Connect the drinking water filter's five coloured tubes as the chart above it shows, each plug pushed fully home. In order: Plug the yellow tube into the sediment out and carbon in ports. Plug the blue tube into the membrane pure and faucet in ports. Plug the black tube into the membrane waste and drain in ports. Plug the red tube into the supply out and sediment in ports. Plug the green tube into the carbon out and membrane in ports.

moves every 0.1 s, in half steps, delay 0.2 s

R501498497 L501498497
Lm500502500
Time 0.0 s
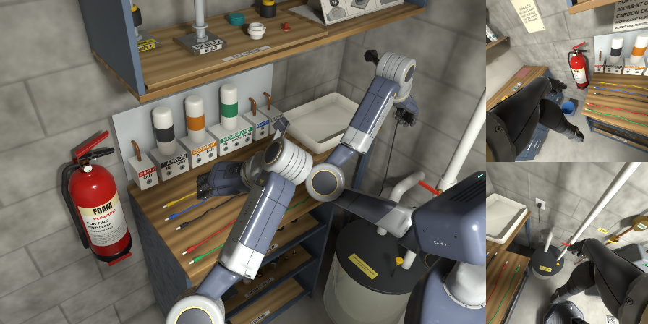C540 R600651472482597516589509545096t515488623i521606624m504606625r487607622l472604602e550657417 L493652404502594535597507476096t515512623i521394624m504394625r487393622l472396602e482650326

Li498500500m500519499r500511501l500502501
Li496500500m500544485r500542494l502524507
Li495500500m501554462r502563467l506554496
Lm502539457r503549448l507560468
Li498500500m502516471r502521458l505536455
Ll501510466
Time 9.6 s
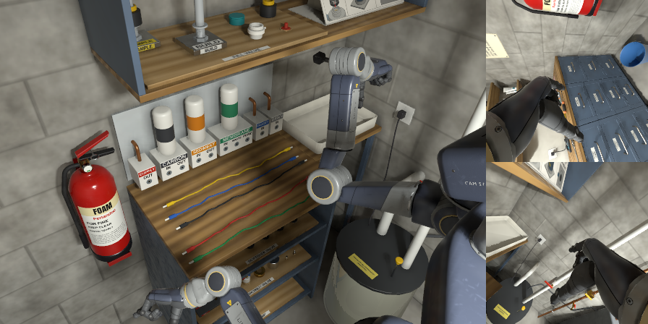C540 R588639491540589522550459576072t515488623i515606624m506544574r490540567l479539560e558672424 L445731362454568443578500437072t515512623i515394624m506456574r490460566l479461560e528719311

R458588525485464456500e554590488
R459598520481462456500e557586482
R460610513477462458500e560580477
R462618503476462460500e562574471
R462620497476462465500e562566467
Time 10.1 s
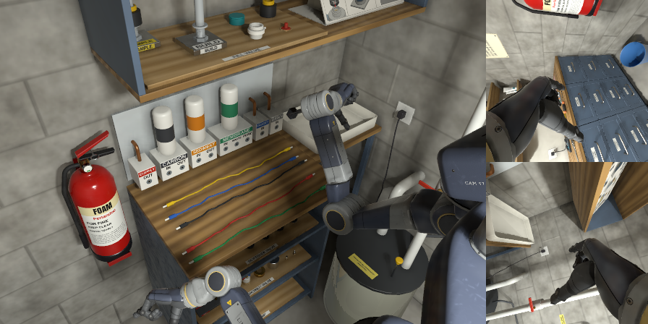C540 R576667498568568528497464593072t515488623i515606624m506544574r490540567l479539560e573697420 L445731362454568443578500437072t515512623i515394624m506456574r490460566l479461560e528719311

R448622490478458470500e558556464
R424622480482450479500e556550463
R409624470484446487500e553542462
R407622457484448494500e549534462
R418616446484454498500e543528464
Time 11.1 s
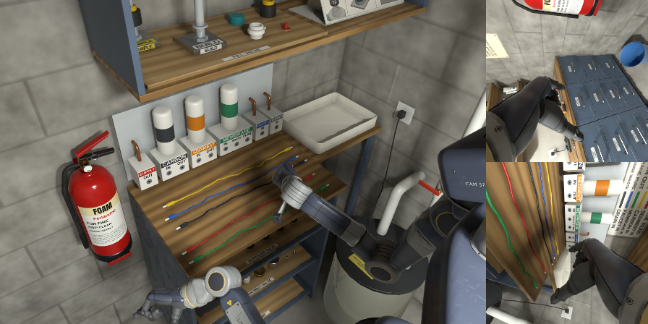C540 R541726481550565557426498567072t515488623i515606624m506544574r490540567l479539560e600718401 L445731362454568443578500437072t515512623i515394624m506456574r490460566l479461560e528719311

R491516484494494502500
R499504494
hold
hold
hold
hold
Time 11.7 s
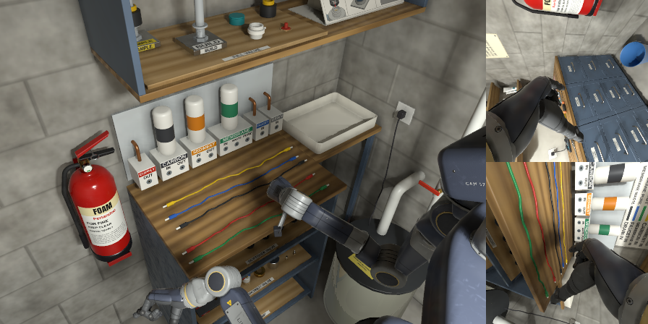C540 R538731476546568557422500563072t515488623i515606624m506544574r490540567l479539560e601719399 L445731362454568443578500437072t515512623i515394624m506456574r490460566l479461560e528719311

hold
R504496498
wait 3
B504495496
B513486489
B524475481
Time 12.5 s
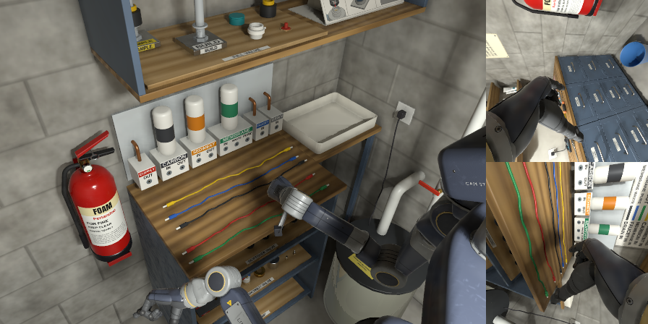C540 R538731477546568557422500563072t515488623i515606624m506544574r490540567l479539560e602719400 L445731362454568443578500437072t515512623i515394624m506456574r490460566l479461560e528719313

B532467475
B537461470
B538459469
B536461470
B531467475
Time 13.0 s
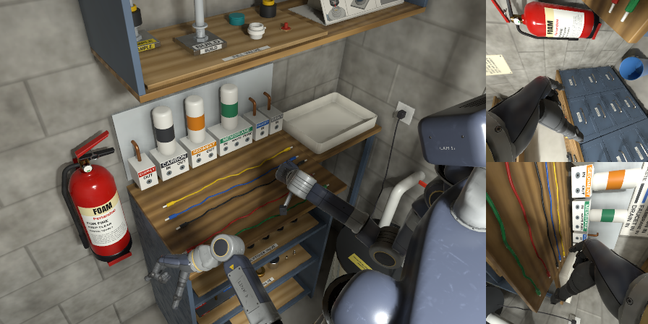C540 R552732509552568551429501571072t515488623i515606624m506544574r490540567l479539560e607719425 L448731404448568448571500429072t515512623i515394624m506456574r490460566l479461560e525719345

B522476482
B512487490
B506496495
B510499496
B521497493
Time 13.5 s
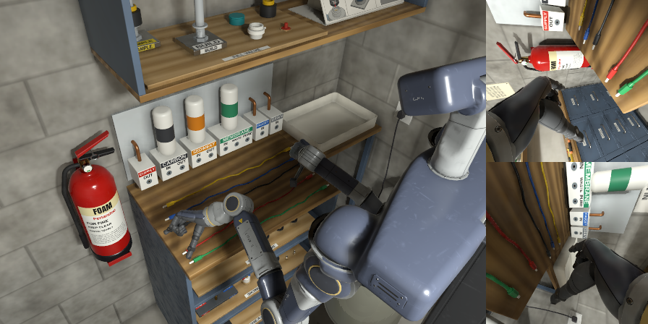C540 R563731526554569548433500575072t515488623i515606624m506544574r490540567l479539560e612719439 L452731428445568451567500425072t515512623i515394624m506456574r490460566l479461560e526719364

B533494488
B541491484
B546490483
B548490483
B546490483
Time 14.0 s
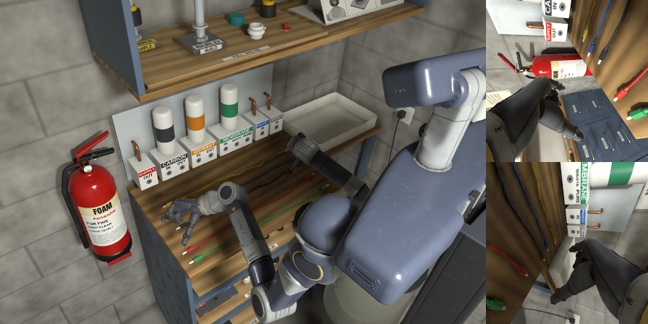C540 R560731544557568546437500578072t515488623i515606624m506544574r490540567l479539560e606719455 L445731451443568454563500422072t515512623i515394624m506456574r490460566l479461560e516719384

B542491484
B535493487
B525495490
B514497494
hold
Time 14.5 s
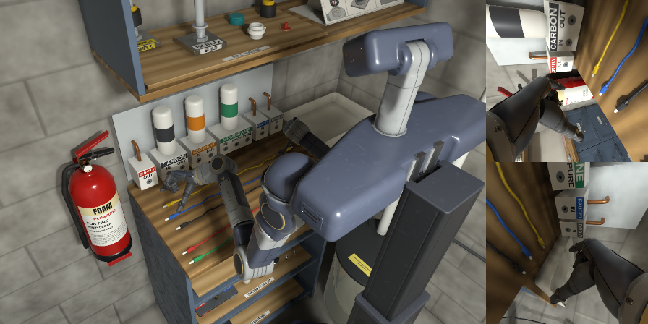C540 R559731563559568543441500581072t515488623i515606624m506544574r490540567l479539560e601719472 L440731476441568457559500419072t515512623i515394624m506456574r490460566l479461560e507719407

hold
hold
hold
hold
hold
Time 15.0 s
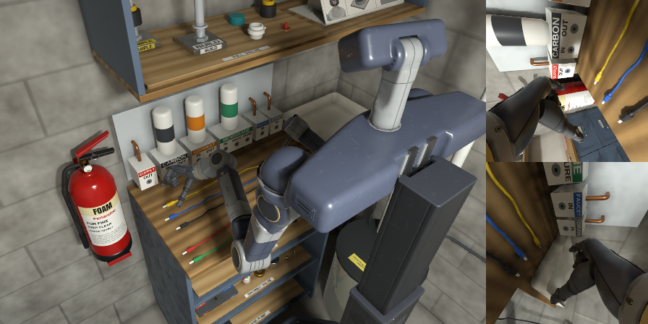C540 R560731564559568543442500581072t515488623i515606624m506544574r490540567l479539560e600719473 L440731478440568458558500419072t515512623i515394624m506456574r490460566l479461560e506719408

hold
hold
hold
hold
R491516515t500507502i500493502 L494516516t500493502i500507502
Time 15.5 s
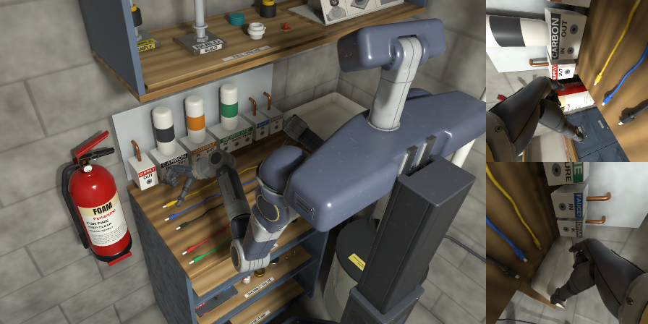C540 R560731565559568542442500581072t515488623i515606624m506544574r490540567l479539560e600719474 L439731479441568457558500419072t515512623i515394624m506456574r490460566l479461560e506719408

R480536530t500512502i500489502 L486536532t500488502i500511502
R474552540t500511501i500488501 L481552543t500489501i500512501
R473562542t500510499i500489495 L480562545t500490499i500511495
R475568537t500508494i500490490 L482570540t500492494i500510490
R480570528501498502500t500510488i501488483 L487572532t500490488i501512483
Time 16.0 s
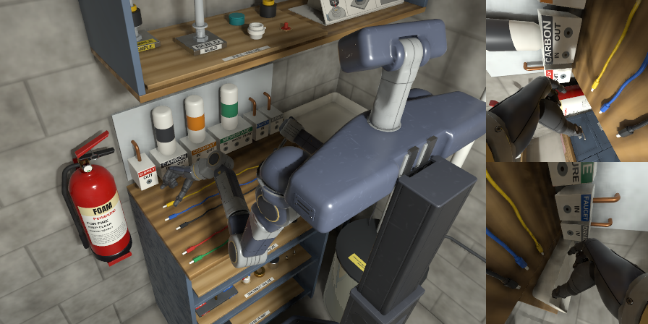C540 R554742573560568542442501582051t515501625i515590625m506544574r490540567l479539560e597717479 L435742487441568457558500419051t515499625i515410625m506456574r490460566l479461560e503716414

R488564518t501511484i501489487 L493564518t501489484i501511487
R495556509t501510487i501490493 L497554508t501490487i501510493
R498544501t501513493i501490498 L501542502t501487493i501510498
R501530497i500495500 L502530499i500505500
R501514497t500504499i500495500 L501514497t500496499i500505500
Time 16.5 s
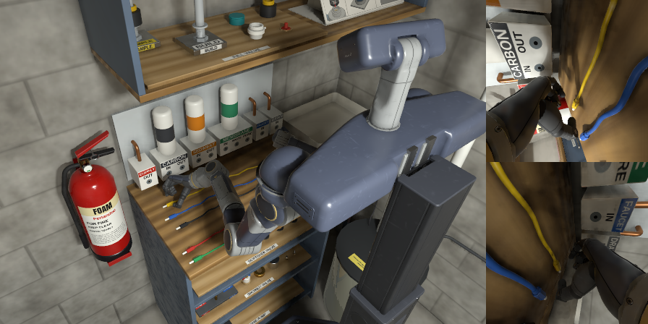C540 R551758578559568542442500581026t517517608i517573608m506544574r490540567l479539560e594715482 L433758493441568457558500419027t517483608i517427608m506456574r490460566l479461560e501714418

hold
Rt500499500i500498500 Lt500501500i500502500
Rt500502500 Lt500498500
Rt500503500 Lt500497500
Rt500501500i500497499r500500499 L502500499t500499500i500503499
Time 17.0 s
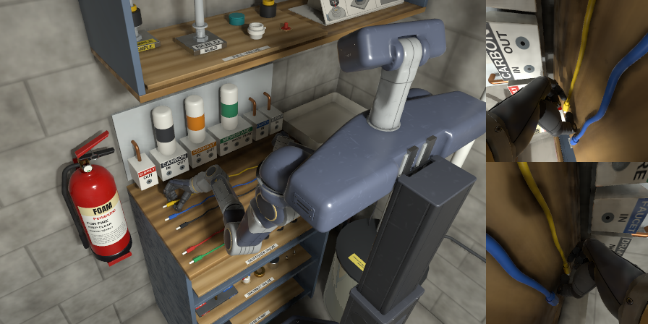C540 R551761578559569543441500581017t517523606i517567608m506544574r490540567l479539560e594715482 L433761493441568457558500419017t517477606i517433608m506456574r490460566l479461560e501714418

R501500497t501502500i501496500 Lt501498500i501504500
R501502497t501504500i501495500 L502500499t501496500i501505500
Ri501495500 Li501505500
Rt500504500i500495500 L501502497t500496500i500505500
Rt500503500i500495500 Lt500497500i500505500
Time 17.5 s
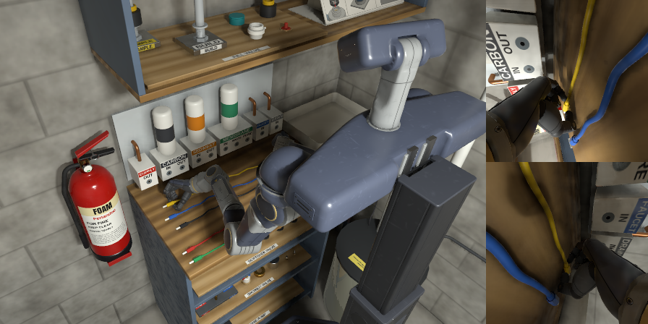C540 R551761578559568543441500581009t517529606i518562608m506544574r490540566l479539560e594715482 L433761493440568458558500419009t517471606i518438608m506456574r490460566l479461560e501714418

Rt500503500i500495500 Lt500497500i500505500
Rt500503500i501495500 Lt500497500i500505500
Rt500501500i500499500 Lt500499499i500502499
Rt501508496i502492495m500500498r500501499l500501498 Lt501491495i502509494m500500498r500500498l500499498
Rt502516490i503484489m500500497r500500497l500500497 Lt503483490i504516489m500500497r500500497l500500497
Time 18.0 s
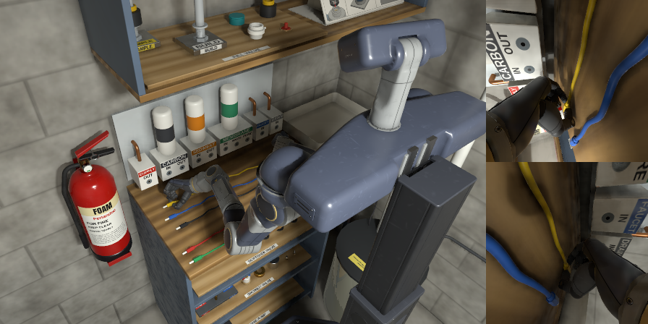C540 R551761578559569543441500581004t517532607i518558608m506543574r490540566l479539560e594715483 L433761493440568458558500419004t517468607i518442608m506456574r490460566l479461560e501714418

Rt503521487i504480485m500500497l501500497 Lt503479488i504519487m500500497r500500497l501500497
Ri504480486m500500497r500500497l501500497 Lm500500497r500500497l501500497
Rt503522487i504478485m500500497r500500497 Lt503478487i505521486m500500497r500500497
Rm500500497r500500497l500500498 Lm500500497r500500497l500500498
R501498497500498500500t503522486m500500497r500500497l500500498 L500502496t503478486m500500497r500500497l500500498
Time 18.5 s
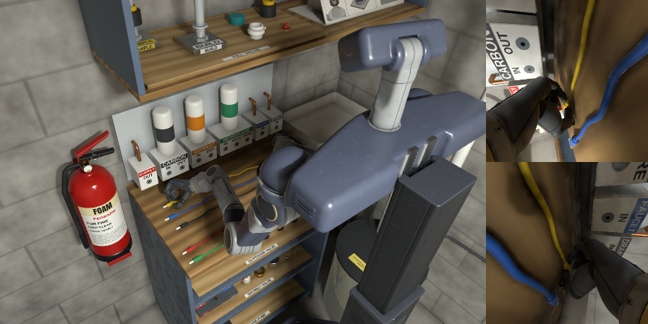C540 R551761578559569543441500581002t518534606i519558608m506544570r490540562l479539556e594715482 L433761493440568458558500419002t518466606i519442608m506456570r490460562l479461556e501714418

R496482491502492499500 L503496492500506500500
R491462484502486499500t503520487i505480486m500500497r500501497l500501498 L508490488500514500500i505521485m500500497r500499497l500499498
R483450477500476500500t502517490i504484490m500500497l500501498 L510484487500524500500
R479450472500468500500t500512493i502488493m500500497r500501497l500501498 L511480491500532500500t501481488i504518488m500500497r500499498l500499498
R474454470500466500500t499511493i502490494m500501498 L510480493500536500500t500486491i503514492m500500497r500499498l500499498
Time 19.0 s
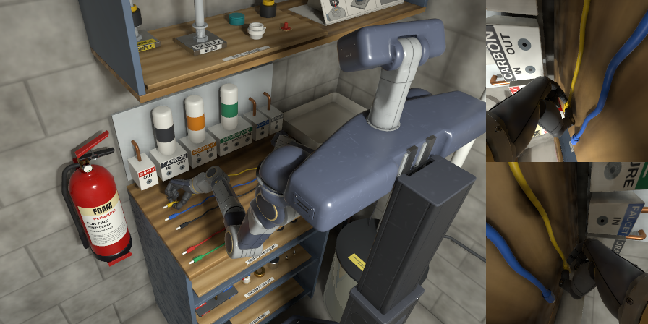C540 R549754575554568549433500574002t519533607i518557608m506544565r490540558l479540552e597717479 L434759492437568464549500413002t519467607i518443608m507456565r490459558l479460552e503717412

R469460468500464500500t500512493i501489493r499501499l500501499 L510480498500536500500t499489493i502510494m500499498
R462464466500464500500t502510495i498490494m500501499r499502500 L508482503500536500500r499499499l500499499
R458468464500464500500t502511494i499489493l500501500 L507482506500536500500r499498499
R456470463500464500500t503509495i498490494 L505480507500536500500
R450472460500464500500t502511494i501489493 L506480508500536500500i502511493
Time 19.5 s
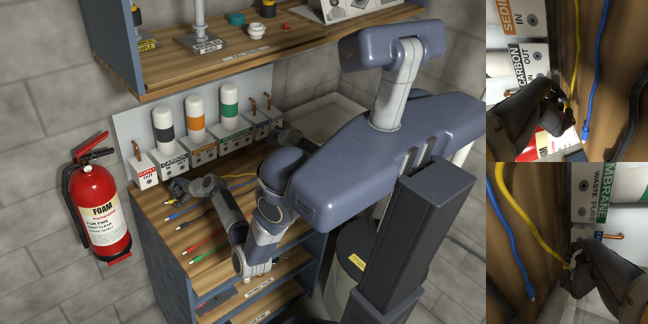C540 R538744567534568565412500547002t517534606i519557608m506545562r490542556l478542551e602719473 L437754493428568487517499401003t519467607i518443608m507455562r490458556l478458550e508720402

R448476459500464500500t502513492i502487491 L506482508500536500500
R446480460500466500500t502515491i503485490 L505484511500536500500l500500501
R441484460500466500500t502517489i504483488 L502482514500536500500t500486492i503514492
R439486459500464500500t502519488i504481487 L502484514500536500500t500488493i503511493
R437490460498464501500t503521486i505480485 L503486516502536499500
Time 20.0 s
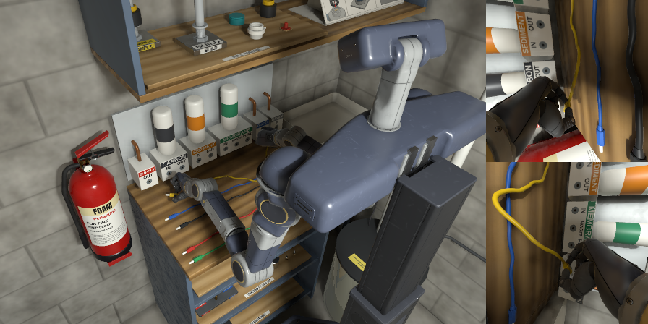C540 R524738558513568572402500518002t518534606i518557608m506545562r490543556l478542551e603719473 L438750497428568510486499401003t519467607i518443608m507455562r490457555l478458551e506720399

R438494462499464503500 L503486516502536499500t500487492i500513492
R436498462501464502500 L501486517500538500500t502485492i496513492
R435500465500464500500 L501488517500538500500t504484491i497515490e445480500
R434504468500464500500 L499488518500536500500t505486492i501516489l501500500
R435508469498464501500 L498490516500536500500t505483489i504518487
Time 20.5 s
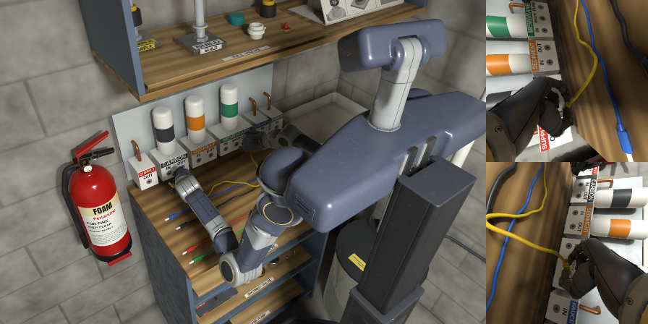C540 R504737547488568572401500484001t520534606i519556608m506545562r490543556l478542551e600717480 L438746503435568534453500412002t515465606i519443609m507455562r490457555l478458551e495717398

R435510471498462501500 L498492516499536498500t504484489
R435512476501462502500 L497492514499536498500t504483489
R437518481501464502500 L497494514502536499500t504480487i505519485
R443520483498468501500 L497496514502534499500t503481487i504519486
R451516488498480501500 L498496512500522500500t502485491i504515490m500499499l500500499
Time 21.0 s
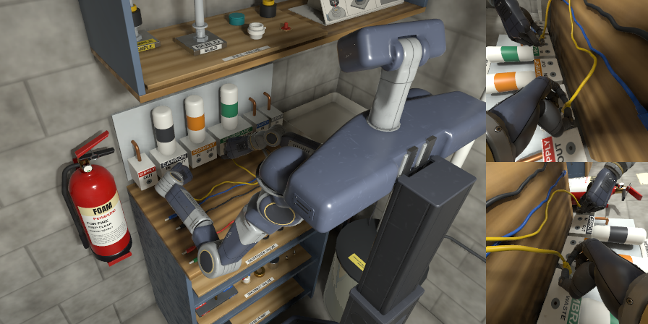C540 R483740540462568563415501448001t520534606i519557608m506545562r490543556l478542551e593710491 L437744508452568555424500435002t518466607i518443609m507455562r490457555l478458551e483710402

R465514494501490502500 L499496507500510500500t501490493i502511493r500499499
R482508495 L501498502t500490494
Li502510494m500500501
Rt500519488i505481487r500501499 Lr500500501l501500501
Rt499515491i504484490l500500499
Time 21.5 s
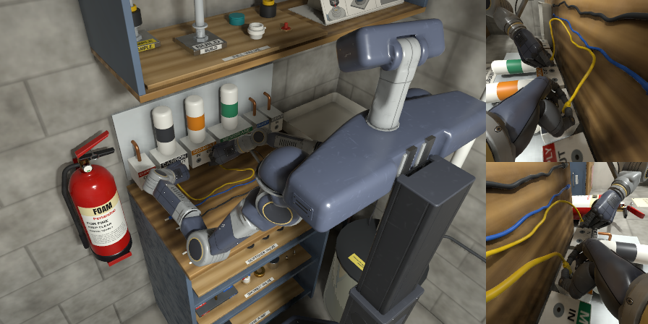C540 R474744538456568558421500439001t520535606i519557608m506545562r490543556l478542551e587706495 L436744511459568560417500444003t518467607i518443608m506454561r490456555l478458550e479707405

Rt498510494i502488493m500501499r500501498l500501499
Rt498509495i502490494r500500499
Rl501500500
R504500498t502508496m500499501r500500501
hold
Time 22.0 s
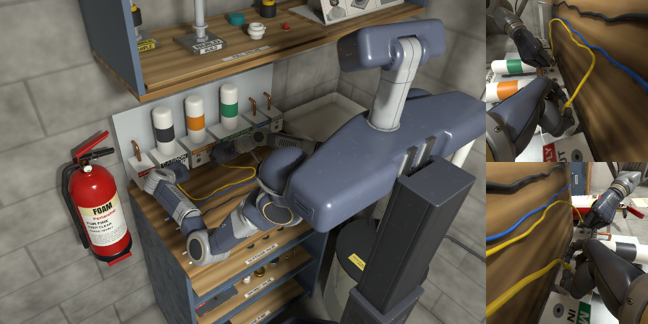C540 R474744538455568558421500439001t515535606i521557608m506546561r490543555l478543550e587706495 L436744511459568560417500444003t518467607i518443608m506454562r490456556l478458551e479707405

hold
R502498499i502489493l500500501
Rt502508496
hold
hold
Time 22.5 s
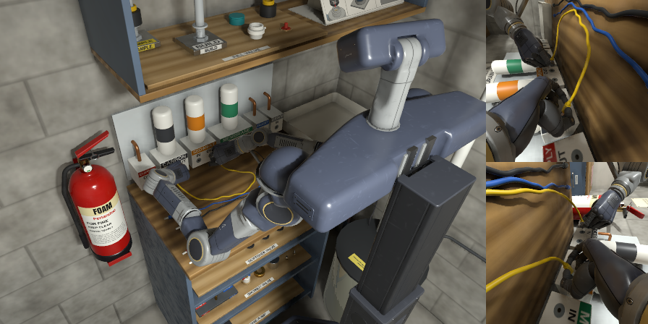C540 R474744538455568558421500439001t517535606i518557608m506545562r490543556l478542551e587706495 L437744511459568560417500444003t518467607i518443608m506454562r490456556l478458551e479707405

Rt502511495i503487492
Rt502508496i503489494
hold
Ri501489493
Rt502509496
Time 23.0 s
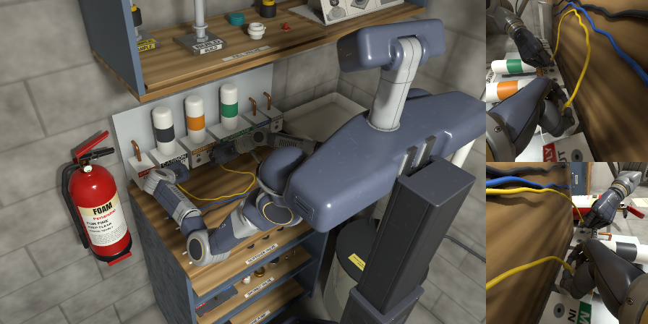C540 R474744538455568558421500439001t517534606i522556608m506545562r490543556l478542551e587706495 L436744511459568560417500443003t518467607i518443608m506454562r490456556l478458551e479707405

hold
hold
hold
R507510501 L504504500
R509520505t503507497i499491495 L504510500t500492495i502509495
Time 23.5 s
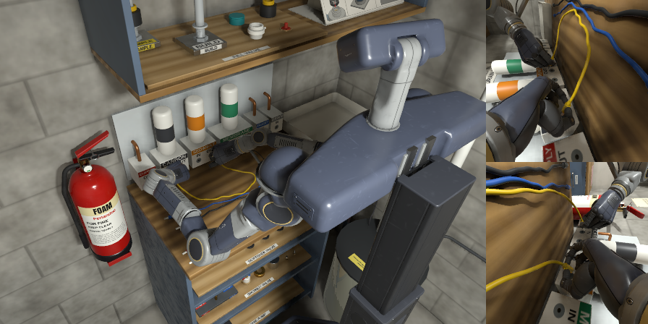C540 R474744538455568558421500439001t517534606i521556608m506545562r490543556l478542551e587706495 L436744511459568560417500443003t518467607i518443608m506454562r490456556l478458551e479707405

R503514507t503506497i499492495 L503508501i502508495
R498502510i500493495 L501502502t500493496
R495496509t502506497i501493496 L500498504t500494496i501507496
R496498506i501494496 L498498505
R497498508t501505497 L497498508
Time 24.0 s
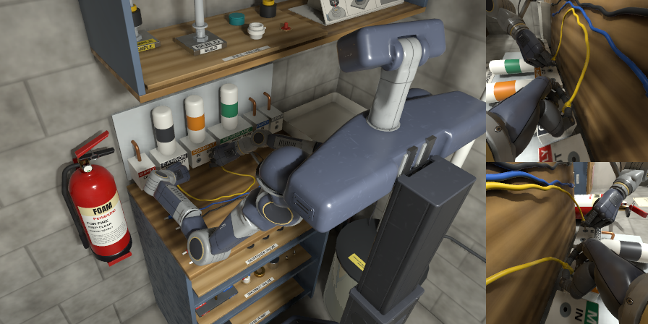C540 R474747540455568558421500439002t518534606i519557608m506545562r490543556l478542551e586705496 L436746511459568560418500443003t518466607i519443608m506454562r490456556l478458551e479706406

R497498508i501494497 L497498508
R496492502 L496492506t500495497
R497488497t501505498 L496488506t500494497
R495488498t501506497i501493497 L495484504t499493496i501509495
R494488501t501505497i501494497 L495484504t499491495
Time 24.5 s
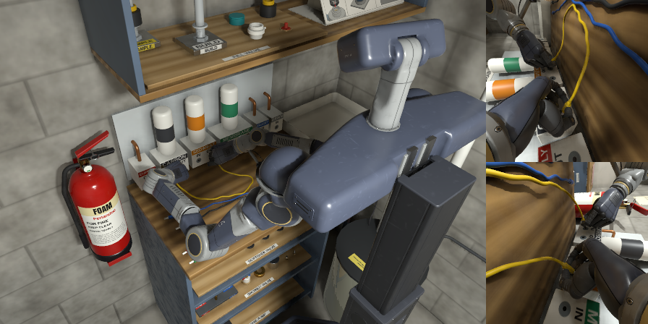C540 R472746541455568558421500439002t519534606i519557608m506545562r490543556l478542551e584704496 L435745513459569560417500444003t519467606i519443608m506454562r490456556l478458551e477705408

R496488500 L494490507t499490494i502511494
R495488498 L494494507t500489494i503512493
R496494500t500505498 Lt500487493i503513492
R497498503
R500498504
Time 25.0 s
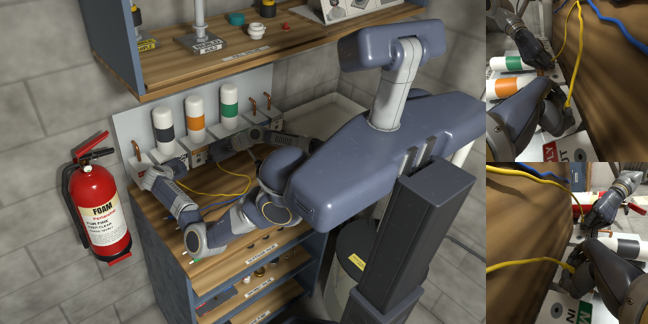C540 R470743541455568558421500439002t519534606i519557607m506545562r490543556l478542551e582702497 L434743514459569560417500444003t519466606i518443608m506454562r490456556l478458551e476704409

hold
Rt501506497
Ri501495498
hold
hold
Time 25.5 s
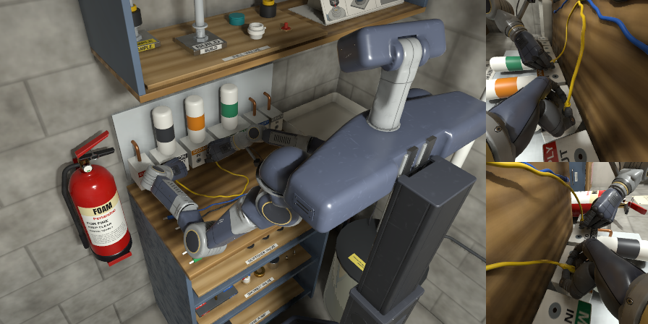C540 R470743542455568558421500439001t518534606i519556607m506545562r490543556l478542551e582702498 L434743514459569560417500444003t519466606i518443608m506454562r490456556l478458551e476704409

hold
hold
hold
hold
hold
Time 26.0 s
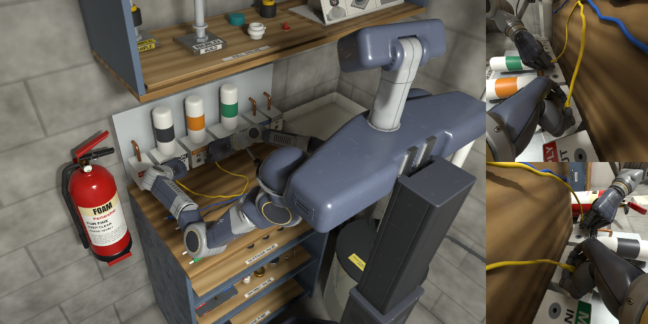C540 R470743542455568558421500439002t519534606i519557608m506545562r490543556l478542551e582702498 L434743514459569560417500444003t519466606i518443608m506454562r490456556l478458551e476704409

hold
hold
hold
Lt499488493
hold
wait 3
